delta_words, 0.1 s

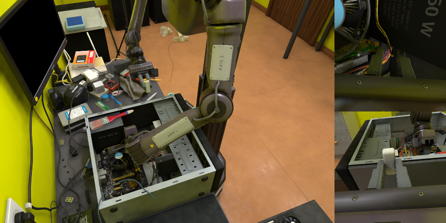R -92 691 834, 33 21 -92, -94 0 -33, 18. L -165 833 657, -25 66 71, -22 -75 63, 23. Base. Camera 901, 0 72 70, 100 0 0

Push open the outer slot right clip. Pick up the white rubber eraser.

R left 1 tipaway 0 close 9 L down 5 away 1 tipaway 0 open 1 B500500500
